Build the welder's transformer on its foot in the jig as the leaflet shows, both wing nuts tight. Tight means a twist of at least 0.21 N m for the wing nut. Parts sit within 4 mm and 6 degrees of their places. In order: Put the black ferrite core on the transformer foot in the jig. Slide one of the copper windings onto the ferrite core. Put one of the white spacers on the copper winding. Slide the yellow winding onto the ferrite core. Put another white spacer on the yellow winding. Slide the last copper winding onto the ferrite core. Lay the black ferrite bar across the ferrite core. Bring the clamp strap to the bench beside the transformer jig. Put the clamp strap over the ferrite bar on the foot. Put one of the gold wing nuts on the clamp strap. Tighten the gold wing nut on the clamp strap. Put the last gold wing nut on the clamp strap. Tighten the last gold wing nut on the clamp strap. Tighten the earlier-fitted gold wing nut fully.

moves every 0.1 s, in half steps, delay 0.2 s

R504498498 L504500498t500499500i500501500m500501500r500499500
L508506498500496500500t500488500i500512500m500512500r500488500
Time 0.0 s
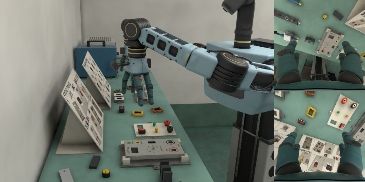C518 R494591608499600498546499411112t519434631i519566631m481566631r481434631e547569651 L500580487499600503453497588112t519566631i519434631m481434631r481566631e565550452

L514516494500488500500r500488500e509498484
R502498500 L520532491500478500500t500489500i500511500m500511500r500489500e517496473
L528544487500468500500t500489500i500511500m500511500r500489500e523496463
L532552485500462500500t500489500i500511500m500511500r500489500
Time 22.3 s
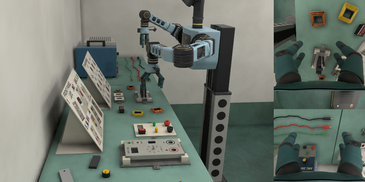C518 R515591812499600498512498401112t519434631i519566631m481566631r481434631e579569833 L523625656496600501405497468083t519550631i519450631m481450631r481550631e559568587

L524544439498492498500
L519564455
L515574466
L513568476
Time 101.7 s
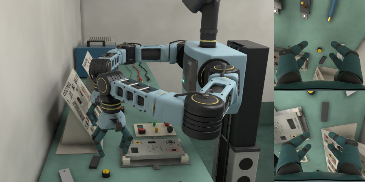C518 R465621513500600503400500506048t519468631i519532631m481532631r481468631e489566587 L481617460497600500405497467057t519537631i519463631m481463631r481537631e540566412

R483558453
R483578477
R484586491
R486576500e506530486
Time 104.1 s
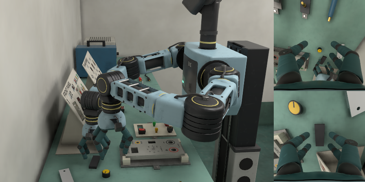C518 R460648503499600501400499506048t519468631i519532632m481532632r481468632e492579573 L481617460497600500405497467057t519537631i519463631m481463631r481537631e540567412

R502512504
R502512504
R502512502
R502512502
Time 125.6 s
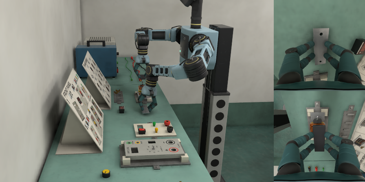C518 R508620696498600501401499489024t519480630i519520631m481520631r481480631e510568774 L513652641480598500403480489024t519520630i519480630m481481630r481520630e568580582

L502506502
L502498502
hold
hold
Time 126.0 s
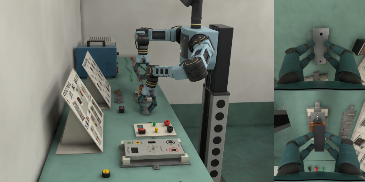C518 R508620696498600501401499489024t519480630i519520631m481520631r481480631e510568774 L513652641479598500403479489024t519520630i519480630m481481630r481520630e568580582

hold
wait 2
Lt500490497i500511497m500510498r500485495
Lt500496499i500505499m500504499r500494498
Lt500501500i500499500m500499500r500501500
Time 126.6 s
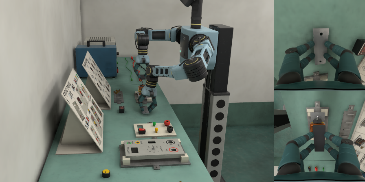C518 R508620696498600501401499489024t519480630i519520631m481520631r481480631e510568774 L513652641480598500403480489024t519520630i519480630m481480630r481520630e568580582

Lt500503500i500498500m500498500r500503500
Lt500505500i500496500m500496500r500505500
Lt500509500i500491500m500491500r500509500
Lt500508501r500508501
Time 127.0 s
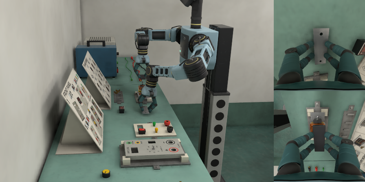C518 R508620696498600501401499489024t519480630i519520631m481520631r481480631e510568774 L513652641480598500403480489027t519522630i519478631m481478630r481521630e568580582

Lr500506501
Li500495501
Lm500498500
Li500495501r500501500
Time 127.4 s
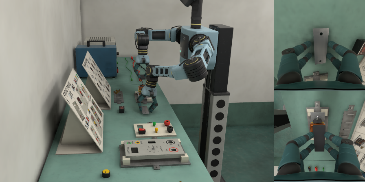C518 R508620696498600501401499489024t519480630i519520631m481520631r481480631e510568774 L513652641480598500403480489043t519531631i519471631m481470631r481530631e568580582

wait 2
R504502502 L502500502500500498500t500502500i500492501m500498501r500502500
R504506500 L500500502500500494500
R506512500 L500502502500500492500t500502500i500491500r500502500
R506516500 L498502502500500488500i500492500m500499500
R506520500 L498502502500498486500i500493500
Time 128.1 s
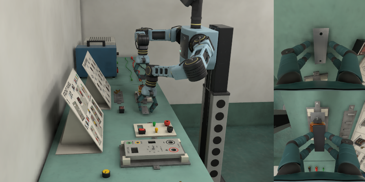C518 R508622696498600501401499490024t519480630i519520631m481520631r481480631e510568774 L512652641482598500402482490048t519532631i519468631m481467631r481532631e567581583

R506520500 L498502502500498486500
R508520500 L496502502500500486500
R508518500 L496500502500500488500i500499500
R506514500 L498500502500500490500i500503500
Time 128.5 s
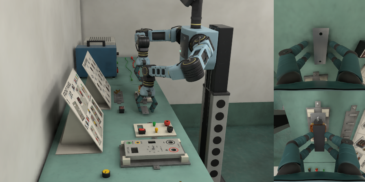C518 R509625695499600502401499489024t519480630i519520631m481520631r481480631e510570773 L512653641491600500401491489055t519533631i519462631m481467631r481533631e564581584

R504510500 L498498502500500492500i500505500
hold
R504502502
hold
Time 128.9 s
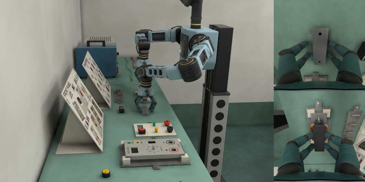C518 R510628695498600501401499489024t519480630i519520631m481520631r481480631e510571773 L511653641496600500401496489051t519533631i519465631m481467631r481533631e562582585

Li500501500
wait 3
R502500500
R502502498
R502506500
R502508500
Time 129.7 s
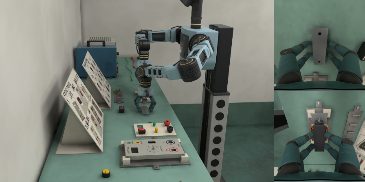C518 R510628695498600501401499489024t519480630i519520631m481520631r481480631e510571773 L511653641496600500401496489050t519533631i519467631m481467631r481533631e562582585

R502510502
R504510502
R504510502
R502508502
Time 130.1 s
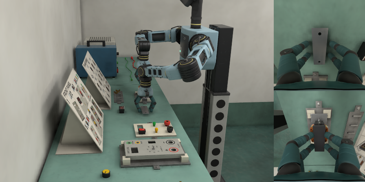C518 R510630695499600502401499489024t519480630i519520631m481520631r481480631e510572773 L511653641496600500401496489050t519533631i519467631m481467631r481533631e562582585

R502508502
R502508502
R502510502
R502510502
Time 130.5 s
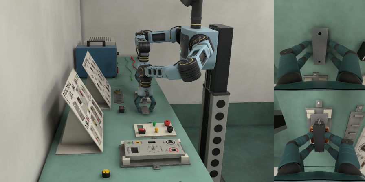C518 R510631695498600502401499489024t519480630i519520631m481520631r481480631e510573773 L511653641496600500401496489050t519533631i519467631m481467631r481533631e562582585

R502510502
R502508502
R502508502
R502508502
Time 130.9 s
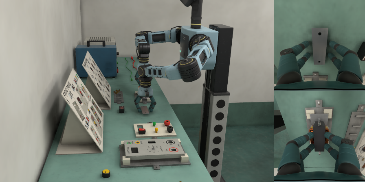C518 R510633695499600501401499490024t519480630i519520631m481520631r481480631e510574773 L511653641496600500401496489050t519533631i519467631m481467631r481533631e562582585

R502508502
R502498502
hold
hold
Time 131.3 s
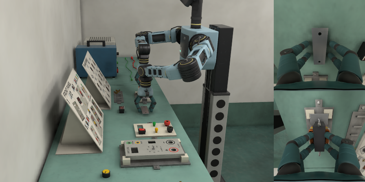C518 R510634695498600501401499490024t519480630i519520631m481520631r481480631e510574773 L511653641496600500401496489050t519533631i519467631m481467631r481533631e562582585

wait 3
R502500502t500509497i500483493m500487496r500514495
Rt500503499i500494498m500496499r500505499
Rt500499500i500501500m500501500r500499500
Rt500497500i500503500m500503500r500497500
Rt500495500i500505500m500505500r500495500
Rt500492500i500507500m500508500r500492500
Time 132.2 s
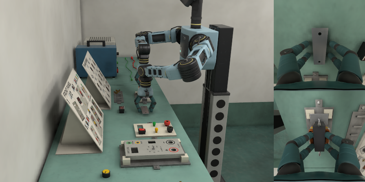C518 R510634695498600502401499489027t519478631i519522631m481522631r481478631e510574773 L511653641496600500401496489050t519533631i519467631m481467631r481533631e562582585

Rt500495501m500506500r500494500
Rm500503500
hold
hold
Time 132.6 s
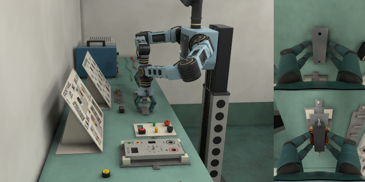C518 R510634695498600501401499489042t519471632i519529631m481529631r481471631e510574773 L511653641496600500401496489050t519533631i519467631m481467631r481533631e562582585

R502492502
R502482502
R502472502
R502466502
R502464502
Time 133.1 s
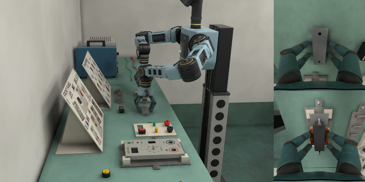C518 R510632695498600501401499489042t519471632i519529631m481529631r481471631e510573773 L511653641496600500401496489050t519533631i519467631m481467631r481533631e562582585

R502464502
R502470502
R502476500
hold
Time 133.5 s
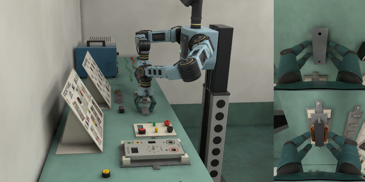C518 R510627695498600501401498489042t519471632i519529631m481529631r481471631e510571773 L511653641496600500401496489050t519533631i519467631m481467631r481533631e562582585

hold
hold
R502498502
hold
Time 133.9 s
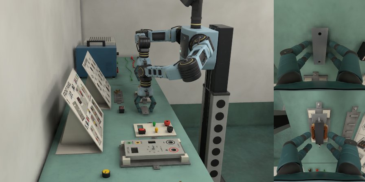C518 R510624695498600501401499489042t519471632i519529631m481529631r481471631e510570773 L511653641496600500401496489050t519533631i519467631m481467631r481533631e562582585

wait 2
R492500508500492500500t500507500i500495501m500494500r500507500
R484500511500480500500t500513500i500489501m500487500r500513500
R471500517500468500500i500488500
R465502521500460500500i500494500m500494500r500506500
R461502525500456500500t500503499i500497499m500498499r500503499
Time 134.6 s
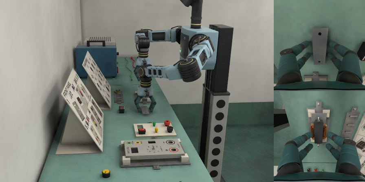C518 R508624696498600501402499483027t519480632i519523632m481521632r481479632e510570774 L511653641496600500401496489050t519533631i519467631m481467631r481533631e562582585

R459502525500454500500t500501500i500497500m500498500r500502500
R459502525500452500500
R459502525500452500500m500499500r500501500
R459504523500452502500
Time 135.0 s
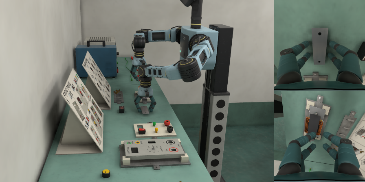C518 R502625699499600501409499458017t519484631i519517631m481517631r481483631e510570777 L511653641496600500401496489050t519533631i519467631m481467631r481533631e562582585

R459504523500454502500e502492512
R459504525500454502500
R459502525500454500500
R459500525500452500500
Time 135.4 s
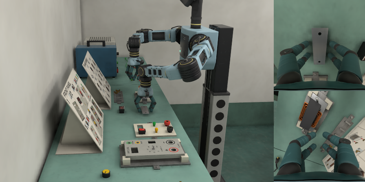C518 R495626703498600500425499434015t519484632i519516631m481516631r481484631e511570780 L511653641496600500401496489050t519533631i519467631m481467631r481533631e562582585

R457502525500452500500
R457502523500452502500
R459504523500452502500
R459502523500454502500
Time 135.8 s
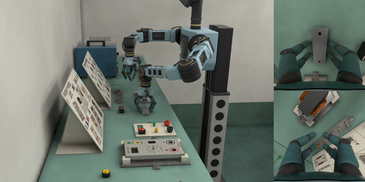C518 R488626707499600500446499416015t519484632i519516631m481516631r481484631e511570781 L511653641496600500401496489050t519533631i519467631m481467631r481533631e562583585

R459502523500454500500
R459502523500454500500
R459502523500452500500e500494498
R459504523500452502500
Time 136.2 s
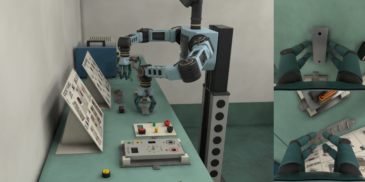C518 R480627711499600499472499404015t519484632i519516631m481516631r481484631e511570782 L511653641496600500401496489050t519533631i519467631m481467631r481533631e562583585

R461506523500452502500
R465518519500454502500
R468530515500458502500
R474552507500462502500
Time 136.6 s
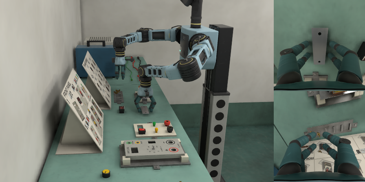C518 R473628715499600499500499400015t519484632i519516631m481516631r481484631e511570781 L511653641496600500401497489050t519533631i519467631m481467631r481533631e562582585

R480570499500466500500
R488568496500472500500
R494554496500480502500
R498530498
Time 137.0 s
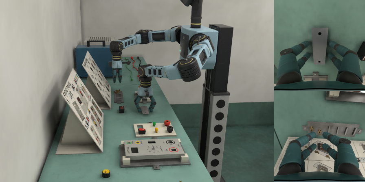C518 R468639716500600498525498403015t519484632i519516631m481516631r481484631e511574778 L511653641496600500401496489050t519533631i519467631m481467631r481533631e562582585

R500514500500496502500
hold
R502500502
hold
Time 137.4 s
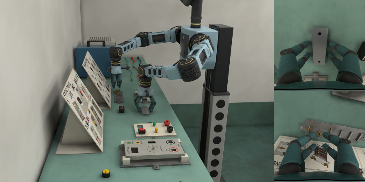C518 R468643716499600498529499404015t519484632i519516631m481516631r481484631e511576777 L511653641496600500401496489050t519533631i519467631m481467631r481533631e562581585

R502498502
hold
hold
R502498502
hold
R502498502
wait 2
R502498502
hold
L502500500
L502502500
hold
L502502502
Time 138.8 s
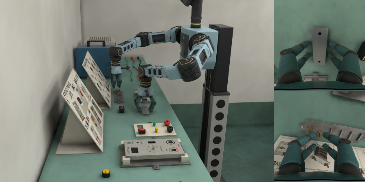C518 R468642716499600498529499404015t519484632i519516631m481516631r481484631e511576778 L511653641496600500401496489050t519533631i519467631m481467631r481533631e562582585

L502502502
L500504502
L500504500
L502498502
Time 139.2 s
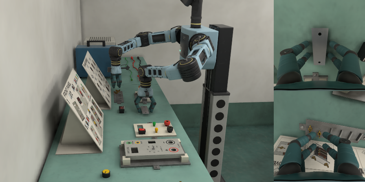C518 R468642716499600498529499404015t519484632i519516631m481516631r481484631e511576778 L511653641497600500401497489050t519533631i519467631m481467631r481533631e562582585

hold
Li500501500
hold
hold
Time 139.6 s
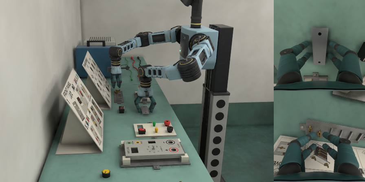C518 R468642716499600498529499404015t519484632i519516631m481516631r481484631e511576777 L511653641497600500401497489050t519533631i519467631m481467631r481533631e562582585

hold
Lt500495500i500505500m500505500r500495500
hold
Lt500495500i500505500m500505500r500495500
Lt500495500i500505500m500505500r500495500
Lt500495500i500505500m500505500r500495500
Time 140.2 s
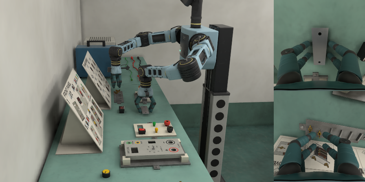C518 R468642716499600498529499404015t519484632i519516631m481516631r481484631e511576778 L511653641496600500401496489042t519529631i519471631m481470631r481529631e562582585

Lt500495500i500505500m500505500r500495500
L502500500t500501500i500505500m500505500r500495500
Lt500498499i500504499m500504499r500496499
Lt500494498i500509497m500508497r500491497
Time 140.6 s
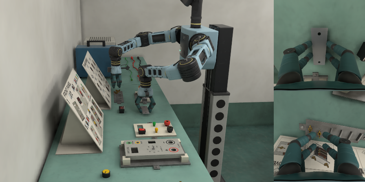C518 R468642716499600498529499404015t519484632i519516631m481516631r481484631e511576778 L511653641496600500401496489034t519525631i519475631m481475631r481525631e562582585

Lt500491497i500512496m500512496r500487496
Lt500492498
Li500512497r500489497
hold
L502502502
hold
L502500502
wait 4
L502496502
L500492502
L500486502
L500480502
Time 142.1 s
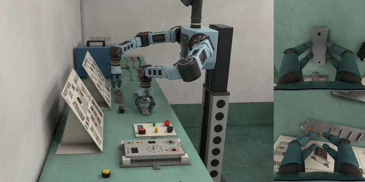C518 R468642716499600498529499404015t519484632i519516631m481516631r481484631e511576777 L511653641497600500401497489032t519524630i519475631m481476631r481524631e562582585

L502476500
L502474500
hold
hold
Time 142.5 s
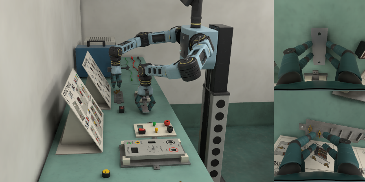C518 R468642716499600498529499404015t519484632i519516631m481516631r481484631e511576778 L511650641496600500401496489032t519524630i519475631m481476631r481524631e562581585

L502496502
hold
hold
L504484510
L503470518
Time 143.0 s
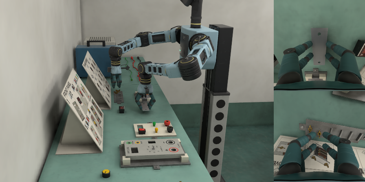C518 R468642716499600498529499404015t519484632i519516631m481516631r481484631e511576778 L511649641496600500401497489032t519524630i519475631m481476631r481524631e562580584

L503452528
L503442534
L505438540
L505436540
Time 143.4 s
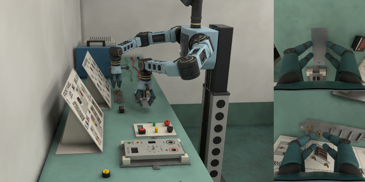C518 R468642716499600498529499404015t519484632i519516631m481516631r481484631e511576778 L511642645496600500401496489032t519524630i519475631m481476631r481524631e560579585

L507436542
L507434540
L507442544
L504450550
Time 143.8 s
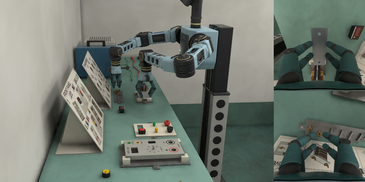C518 R468642716499600498529499404015t519484632i519516631m481516631r481484631e511576777 L512631651496600500401496489032t519524630i519475631m481476631r481524631e555578588

L502468560
L498482568
L498492574
L498496576e444504552
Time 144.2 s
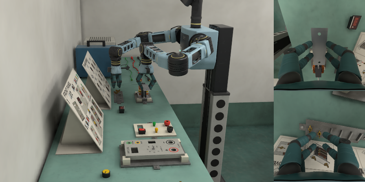C518 R468642716499600498529499404015t519484632i519516631m481516631r481484631e511576777 L512625661496600500401496489032t519524630i519475631m481476631r481524631e547577593

L500498576
L500500578
L500498578
L500498576
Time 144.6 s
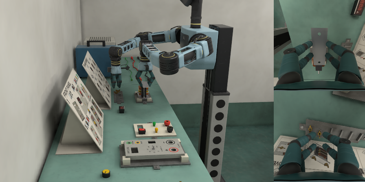C518 R468642716499600498529499404015t519484632i519516631m481516631r481484631e511576778 L511625674497600500401497489032t519524630i519475631m481476631r481524631e537578603

L498498576
L498500574
L498504570
L498510562
